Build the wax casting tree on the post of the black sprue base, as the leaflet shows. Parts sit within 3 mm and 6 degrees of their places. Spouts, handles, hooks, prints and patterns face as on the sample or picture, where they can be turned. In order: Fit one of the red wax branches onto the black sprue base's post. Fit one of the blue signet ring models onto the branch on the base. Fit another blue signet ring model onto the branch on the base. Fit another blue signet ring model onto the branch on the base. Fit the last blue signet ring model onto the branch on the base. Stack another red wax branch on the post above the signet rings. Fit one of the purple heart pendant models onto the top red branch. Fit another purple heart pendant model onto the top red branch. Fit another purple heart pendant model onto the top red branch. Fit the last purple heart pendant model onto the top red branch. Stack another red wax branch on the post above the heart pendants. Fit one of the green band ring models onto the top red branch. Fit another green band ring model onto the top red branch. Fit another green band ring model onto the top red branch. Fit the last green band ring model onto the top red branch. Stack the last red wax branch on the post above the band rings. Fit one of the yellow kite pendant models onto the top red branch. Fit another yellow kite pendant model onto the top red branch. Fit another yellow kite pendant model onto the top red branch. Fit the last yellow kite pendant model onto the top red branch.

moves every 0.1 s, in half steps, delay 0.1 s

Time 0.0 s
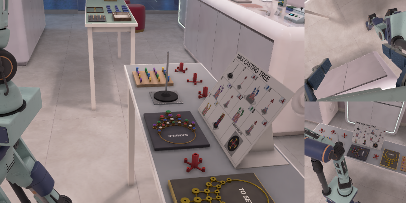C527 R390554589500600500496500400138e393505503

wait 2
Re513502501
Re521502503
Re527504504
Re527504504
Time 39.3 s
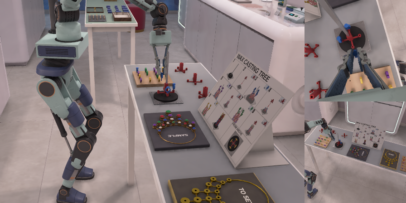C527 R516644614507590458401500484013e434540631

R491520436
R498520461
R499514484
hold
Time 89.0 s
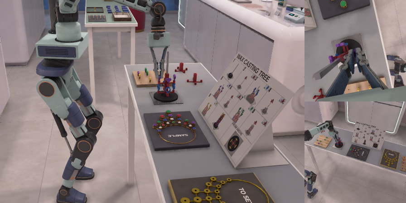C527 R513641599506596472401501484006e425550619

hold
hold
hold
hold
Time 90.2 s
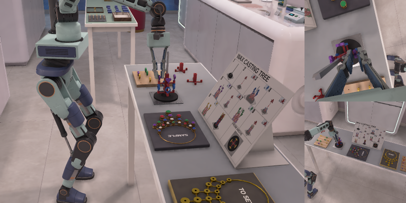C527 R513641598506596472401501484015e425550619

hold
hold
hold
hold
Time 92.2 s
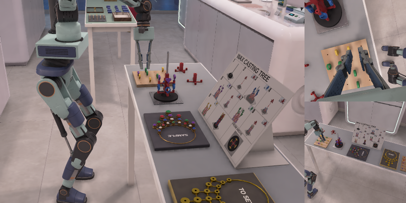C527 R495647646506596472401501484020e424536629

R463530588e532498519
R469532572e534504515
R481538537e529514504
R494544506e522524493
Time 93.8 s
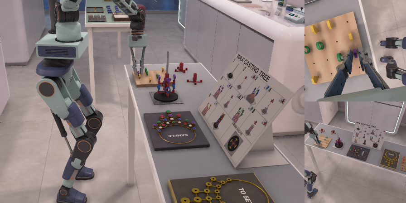C527 R488660659505596473401501484008e433540631

hold
hold
R500486500
R500462500
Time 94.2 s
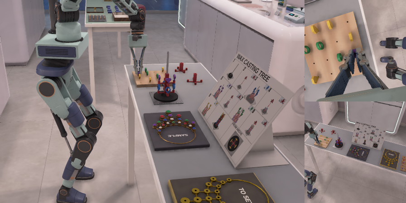C527 R489659659505596473401501484007e433539631

R504450492500492500500e468476502
R512456478500476500500e460484491
R519468468500464500500e460494484
R523476463500462500500e461500481
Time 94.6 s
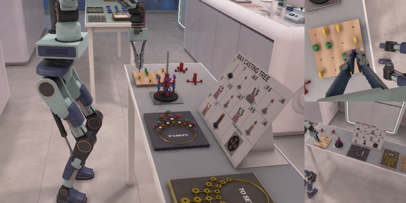C527 R490650656508596474404501473007e427536631

R525480459500462500500e464506479
R529482457500462500500e465510477
R529484457500462500500e469514475
R527486458500462500500e470516477
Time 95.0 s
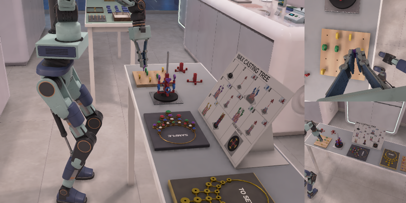C527 R497645646516596478417501444007e417538625

R526488456500462500500e472518476
R526490456499462498500e473524475
R527490458499462498500e476526475
R527490458500460500500e479528476
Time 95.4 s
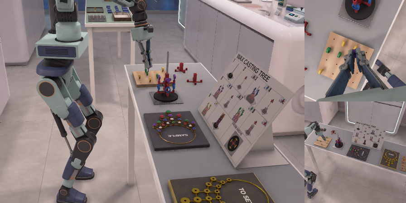C527 R501643638521596482434501425007e413541621

R528490455500462500500e482530476
R528490455499462498500e485532478
R529490457499462498500e490534478
R529488457499462498500e495536479
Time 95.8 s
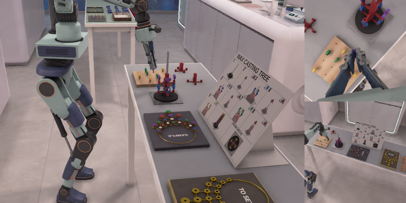C527 R508641627526596490461501408007e408550614

R528490455499460498500e498538479
R528490455500460500500e502538482
R529490457498462501500e509538484
R529492457497462499500
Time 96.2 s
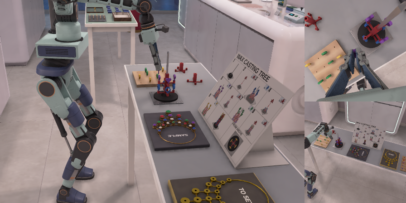C527 R514638617528596498489501401007e409558610

R529494457499462498500
R528494455499462498500
R520498465500472500500
R510502483500486500500
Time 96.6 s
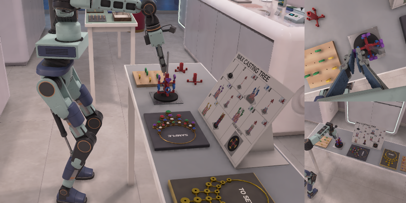C527 R519637609528596504513501401007e412564608

R503504498
hold
hold
hold
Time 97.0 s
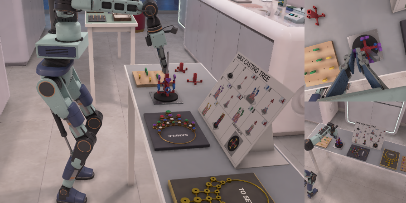C527 R520638608528596505516501401007e413566608

R499504498
R499508498
R500508500
R500506500
R500510500
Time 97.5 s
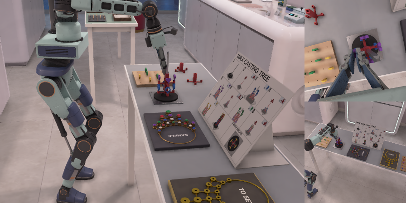C527 R520639608528596505516501401007e413566608

R500512500
R500508500
hold
hold
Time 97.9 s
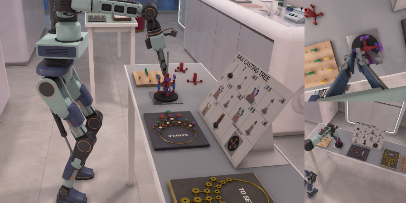C527 R520641608528596505516501401007e413567608

R500500500500500500508
hold
hold
hold
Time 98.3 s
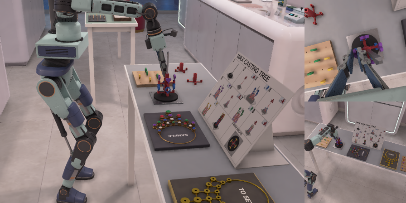C527 R520641608528596505516501401015e413567608

hold
hold
hold
hold
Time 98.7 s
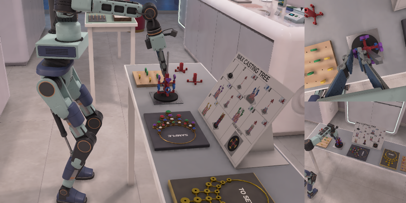C527 R520641608528596505516501401015e413567608

hold
hold
hold
hold
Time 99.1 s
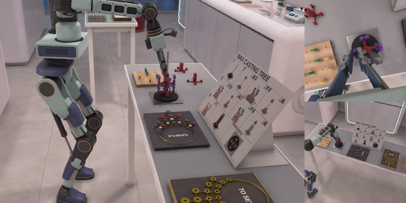C527 R520641608528596505516501401015e413567608

hold
hold
hold
R497492499e496504498
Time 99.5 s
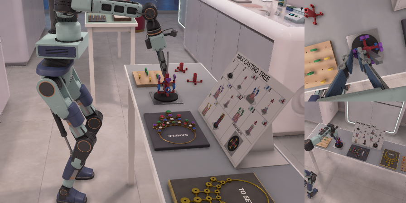C527 R520641608528596505516501401015e413567608

R494482499
R492468498
R490462499
R492472498
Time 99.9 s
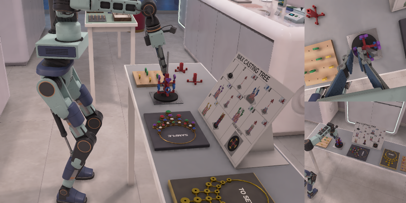C527 R518636607528596505516501401015e412566608

hold
hold
hold
hold
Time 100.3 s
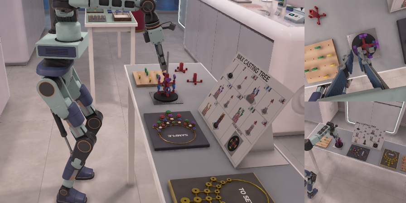C527 R517634607528596505516501401015e411564608

R508496530501512497500
R518494563499524496500e508474512
R524500583499532496500e517468518
R525508587499536496523e526466521
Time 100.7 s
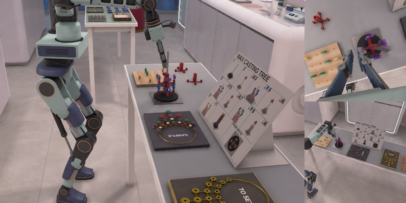C527 R521633618531595500501500400015e413559611

R525514587501536494500
R524518590500536493500
R524520590498538494500e553466536
R526518589498538494500
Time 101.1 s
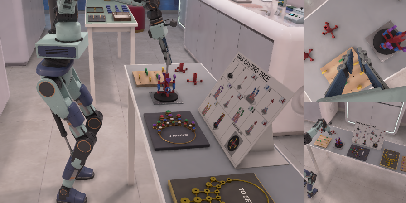C527 R526637638534594491474500403021e422551617

R526518589499536496500
R524516590499536496500e572478553
R524514590498538494500e577488557
R526514589498538494500e579494563
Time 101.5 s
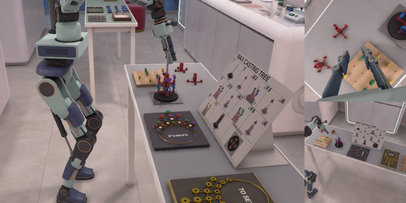C527 R531640655533593482452500412038e434547626

R526512589497536495500e580500569
R525514591497536495500e582508575
R525516591497536495500e583516579
R526516589497536495500e579522584
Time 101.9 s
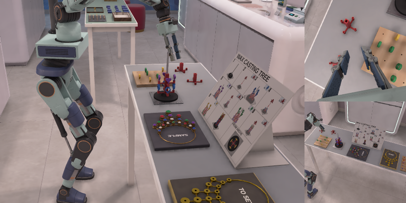C527 R537643674530591471430500429038e451547641

R527518590497538495500e576530591
R527522586495536496500e570538593
R523522574496530498500
R519522557496524498500
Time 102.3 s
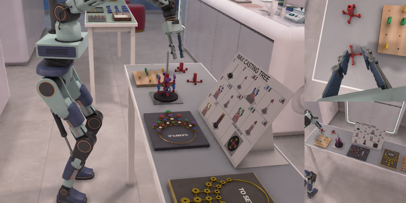C527 R543648693523589460413500450038e468553660

R510512529499514498500
R504504509
hold
hold
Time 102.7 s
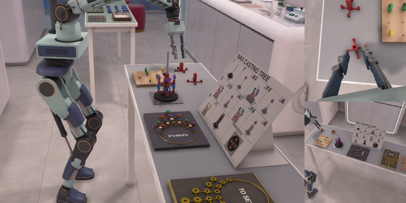C527 R545650698519588457409500458038e473558670

R507528486
R513556472e510534486
R513558472
R509538482
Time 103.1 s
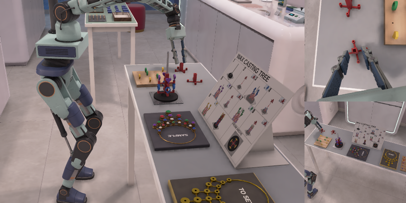C527 R546658695519588457409500458038e474561668

R504516492
hold
R500500500
R500500500500500500473
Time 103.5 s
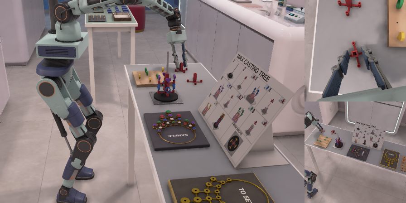C527 R547661693520588458409500458038e475564668

hold
hold
hold
hold
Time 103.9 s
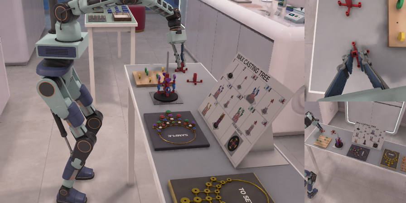C527 R547661693520588458409500458015e475564668

hold
R500494500
R500470500
R499444496
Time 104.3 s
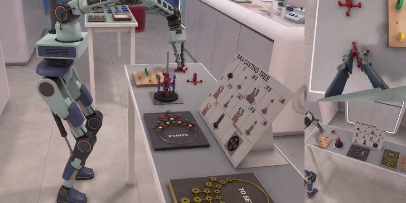C527 R547659693520588457409500458015e475562668

R495430472500502500500e477462477
R489428445500506500500e469460461
R484436422500508500500e460458452
R480442412500508500500e456458450
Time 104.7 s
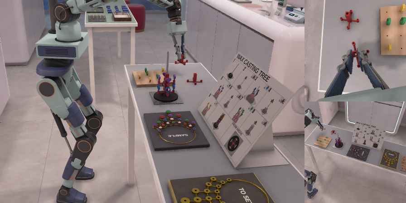C527 R545644683519588457408501461015e468553660

R477448405498508501500e454462449
R477452405498510501500e451466453
R474452404498510501500e448466455
R473450407500508500500e449468460
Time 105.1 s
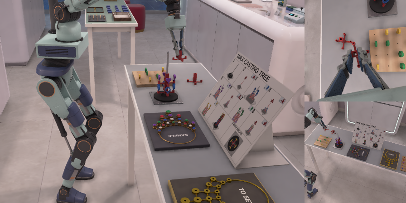C527 R540633662516588456406501467015e457545649

R473448407500508500500e447470461
R475448406500508500500e449474467
R477446409498508501500e453476474
R478442406498508501500e456478477
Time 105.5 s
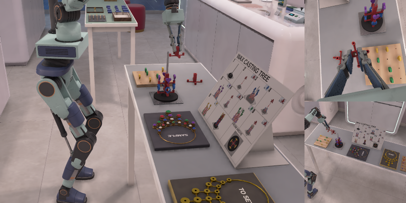C527 R535623644514588455404501471015e448541643

R480442410500508500500e461482481
R482444409500508500500e464486483
R482446409498508501500e468490485
R478450404498508501500e470492484
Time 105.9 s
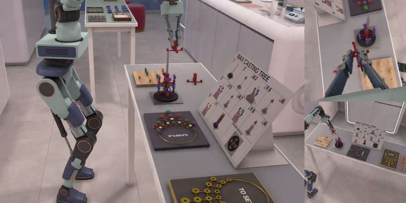C527 R531610625511588455403501477015e439537638

R472460405498508501500e469494482
R470474412500508500500e468496481
R470486431499506498500e472498483
R475498452497504499500
